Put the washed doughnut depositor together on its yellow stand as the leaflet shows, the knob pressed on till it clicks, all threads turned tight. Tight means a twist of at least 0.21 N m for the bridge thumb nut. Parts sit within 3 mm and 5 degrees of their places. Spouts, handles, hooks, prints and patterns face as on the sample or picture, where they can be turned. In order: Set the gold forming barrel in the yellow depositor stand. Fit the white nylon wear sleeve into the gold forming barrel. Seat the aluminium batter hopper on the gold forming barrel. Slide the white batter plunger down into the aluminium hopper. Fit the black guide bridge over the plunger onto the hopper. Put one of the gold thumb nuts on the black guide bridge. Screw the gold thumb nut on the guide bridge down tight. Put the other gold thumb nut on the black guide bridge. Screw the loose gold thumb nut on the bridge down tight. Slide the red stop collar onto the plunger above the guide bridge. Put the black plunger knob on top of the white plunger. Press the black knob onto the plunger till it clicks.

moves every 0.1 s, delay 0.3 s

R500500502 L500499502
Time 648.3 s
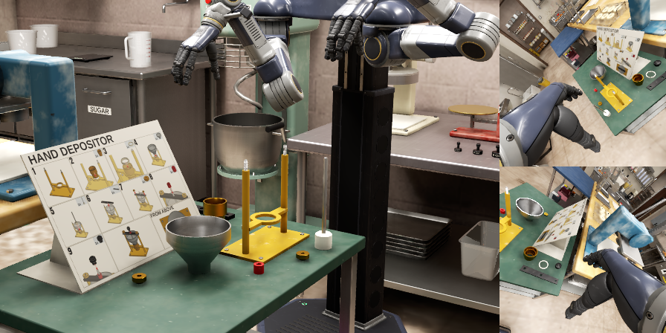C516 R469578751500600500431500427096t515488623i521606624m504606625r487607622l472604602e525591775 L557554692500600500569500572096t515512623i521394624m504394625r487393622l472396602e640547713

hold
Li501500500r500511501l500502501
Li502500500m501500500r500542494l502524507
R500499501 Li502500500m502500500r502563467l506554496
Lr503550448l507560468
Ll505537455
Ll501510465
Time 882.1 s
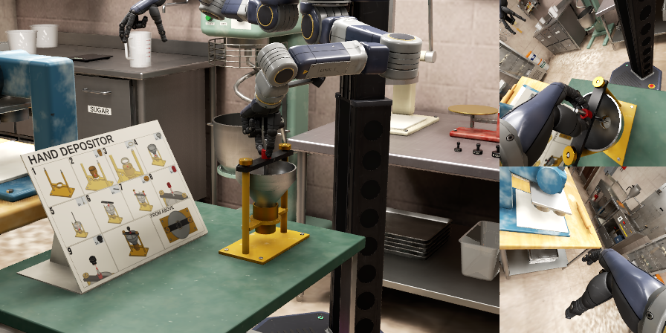C516 R424560817500600500404500474092t515493624i524598626m506602625r490540567l479539561e473538893 L511606666500600500528500404015t515468624i524438625m506439625r490457556l478458551e584554670

R517529461500489500500t500511500i500495500m500488500 L501482501t500507500i500492500m500492500r500501502l500501501e501489499
R517531460500488500500t500505500i500496500m500495500 L502481501i500494500r500504504l500502505
R517531461500488501500t500499500i500499500e483511478 L502480500t500505500r500501505l500501504
R517530461501488501500t501510499i499493499m500495499r500501499l501500499e482508474 L507481495r500501503l501502504
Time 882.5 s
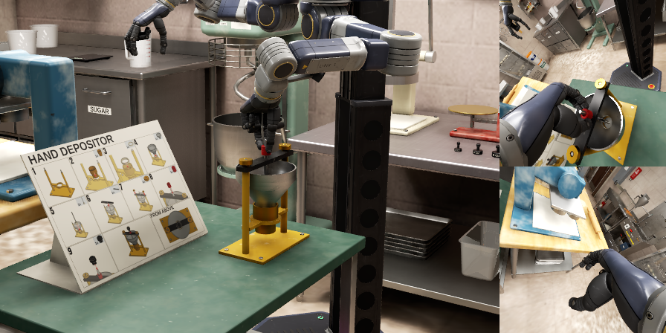C516 R429570803499600501408499461060t515509624i524582625m506586625r490540566l478540560e467542887 L511601665500600500528500404022t515471624i524434625m506435625r490457556l478458551e584550669

R517530461501489501500t500502500i500499500m500498500r500501500l501500500 L517484485r500499504l501501504
R517530460500489501500t500512499i500494500m500493499r500500499l500500499 L527487476l501501504
R517529460500488501500t499497500i500502500m500501500r500500501l500499500 L533489470r500499503e508483504
R518530461500488501500i500502500 L536493467r500500502e507471504
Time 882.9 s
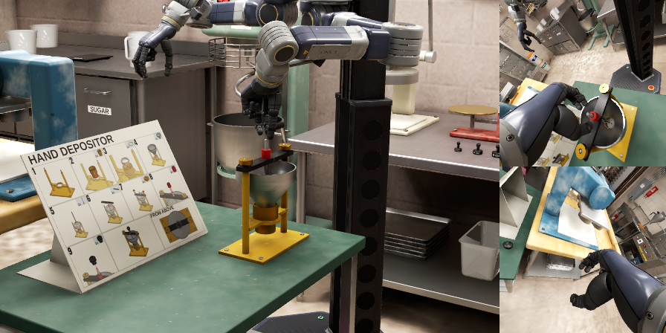C516 R436584786498600503416500445048t516516624i523578625m506580625r490540566l479540559e458547876 L513593664500600500528500404033t515477624i524429625m506429625r490459561l478461556e585546670

R517530461500489501500 L536494466e502471502
R516530461500488501500 L535495468r500501501e498474501
R515531461501486501500 L532496470r500501501e493475499
R513531462501485501500r500500499 L527496475e492483498
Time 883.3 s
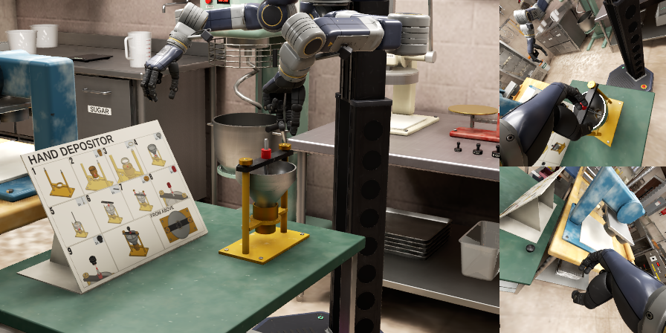C516 R443597768496600503427499432049t515515624i524579625m506579625r490540567l479539559e453553861 L527589650500600501528501404034t515477624i524429625m506429625r490459565l479461559e588537671

R511531463500485501500 L519496482e493493497
R509532463500487501500 L511498491
R507533463500491501500e501513465 L505499497
R503534463499493501500
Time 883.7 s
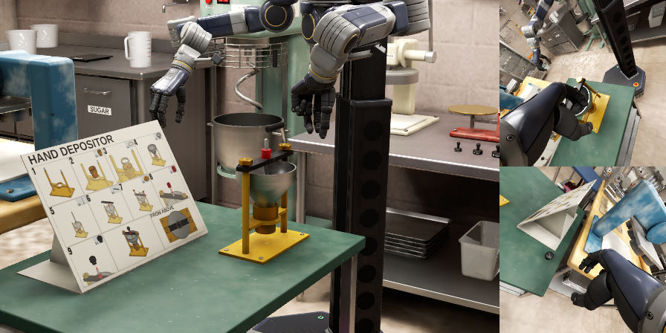C516 R448609752495600504441500419051t514514624i524580625m506580625r490540566l479539559e450558850 L539588638500600501528501404034t515477624i524429625m506429625r490460566l479461559e587530671

R500534465499493501500
R497531470500492500500
R495526476500493500500
R493525481499495501500e506507479
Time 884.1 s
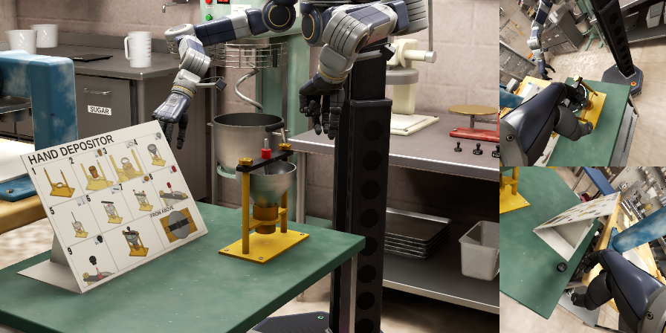C516 R451624735493600503454500411051t514514624i524580625m506580625r490540566l479539559e451564835 L542588635500600500528500404034t515477624i524429625m506429625r490460566l479461559e586530671

R492530484499496501500e508509480
R492530488500497500500e509511483 L501499502
R494525493e508511488
R496515498e505507494
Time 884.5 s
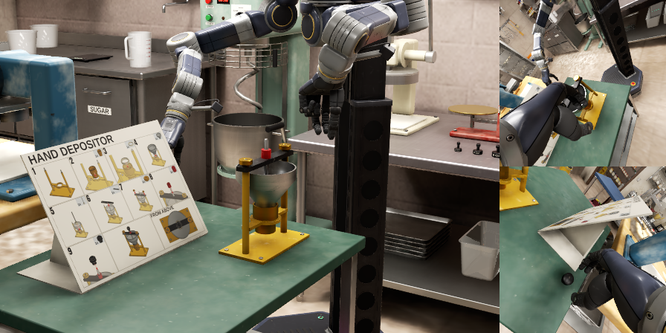C516 R449637724492600503464500407051t514514624i524580625m506580625r490540566l479539559e454568824 L542588635500600500528500404034t515477624i524429625m506429625r490460566l479461559e586530671

R499505500499500501500
hold
R501499502
hold
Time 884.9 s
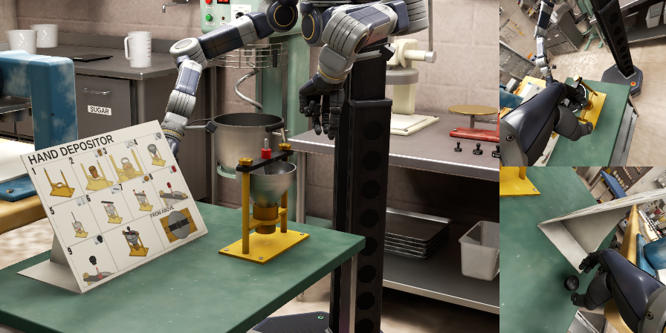C516 R446648720493600504466501406051t514514624i524580625m506580625r490540566l479539559e457572818 L542588635500600500528500404034t515477624i524429625m506429625r490460566l479461559e586530671

R500502501
R500507500
R501512501
R501515501
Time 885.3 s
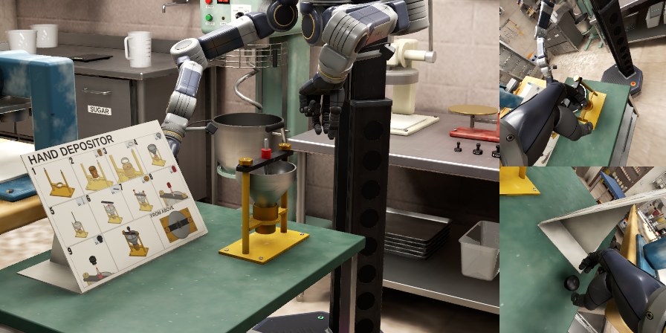C516 R446648720492600503467500406051t514514624i524580625m506580625r490540566l479539559e457573818 L542588635500600500528500404034t515477624i524429625m506429625r490460566l479461559e586530671

R500513501
R501510501
R501506501
hold
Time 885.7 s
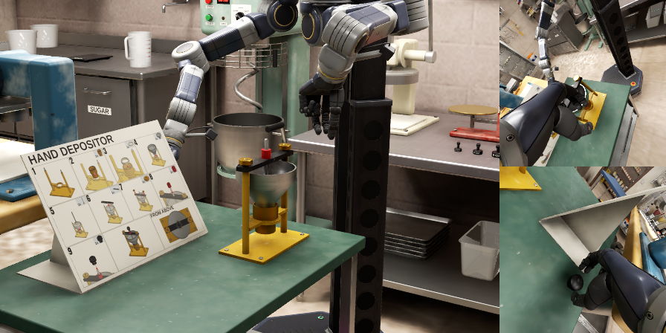C516 R446654719492600503467500406051t514514624i524580625m506580625r490540566l479539559e459576817 L542588635500600500528500404034t515477624i524429625m506429625r490460566l479461559e586530671

hold
Rt501504500i500496500m500496500
Rt501512500i500488500m500489500
Rm500489500
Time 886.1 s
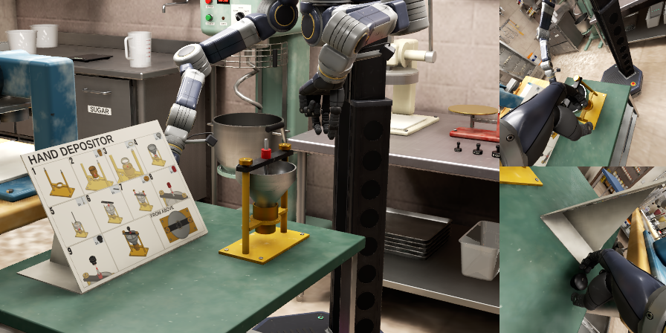C516 R446656719492600503467500406051t514514624i524580625m506580625r490540566l479539559e459577817 L542588635500600500528500404034t515477624i524429625m506429625r490460566l479461559e586530671

Rt500503500i500499500m500499500
Rt500506499i500498499m500498499r500500498l500501498
Rt500511498i499496499m500496499r500500497l501500497
Ri499494499l501500497
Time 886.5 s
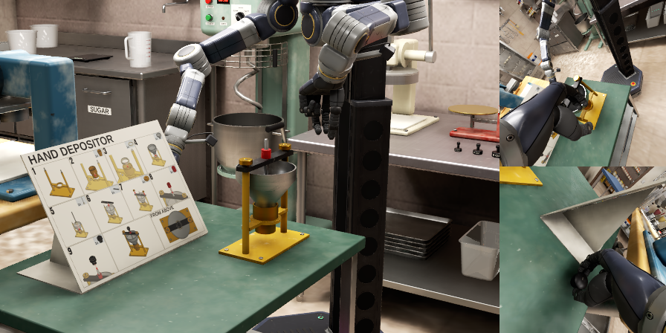C516 R446656719492600503467500406032t515523624i524570625m506570625r490540566l479539559e459577817 L542588635500600500528500404034t515477624i524429625m506429625r490460566l479461559e586530671

Rm500495499r500500497l501501497
Rt501510498i500494499m500494499r500500497l500500498
Rr500500497l500500498
Rr500500497l500500498
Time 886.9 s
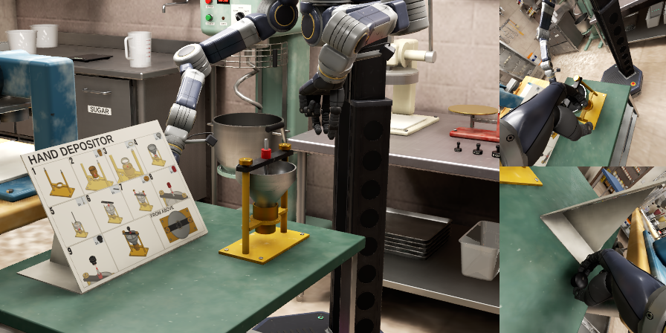C516 R446656719492600503467500406030t515525624i523570625m506570625r490540563l479539556e459577817 L542588635500600500528500404034t515477624i524429625m506429625r490460566l479461559e586530671

hold
R501494502r500501497l500501498
R501488502
R501483501e494490501
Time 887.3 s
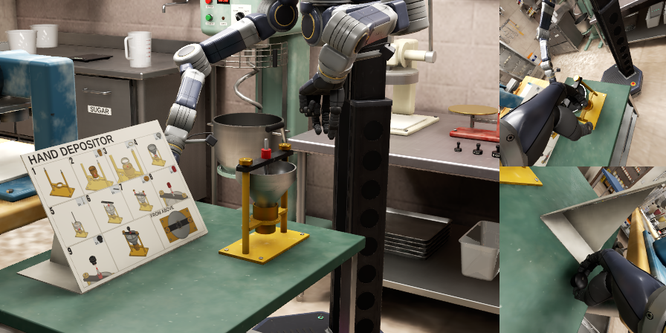C516 R446656719492600503467500406030t515525624i524569625m506570625r491540559l479539553e459577817 L542588635500600500528500404034t515477624i524429625m506429625r490460566l479461559e586530671

R503479500i499495499m500495498r499501499l500501499
R512471500
R521463499
R529460497r500502499l500501500e494483498
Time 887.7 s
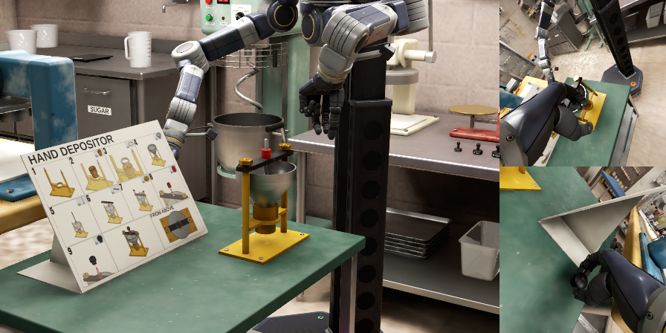C516 R446651720491600503467500406030t515525624i524569625m506570625r491541557l479540552e458575818 L542588635500600500528500404034t515477624i524429625m506429625r490460566l479461559e586530671

R535460495e496483492
R537461493e498484487
R536461491e500484483
R534461489e502483479
